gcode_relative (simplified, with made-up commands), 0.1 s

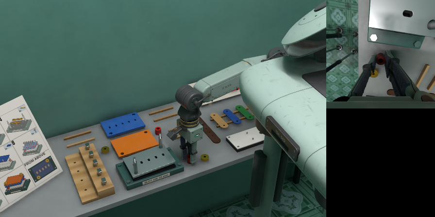R 489 207 808, 0 0 -100, 97 26 0, 21. Base. Camera -557 571 1774, 80 -21 -57, -29 -96 -5

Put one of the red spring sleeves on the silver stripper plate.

G91 G1 X0.0 Y0.0 Z5.1 A0.0 B0.0 C0.0 S11.7
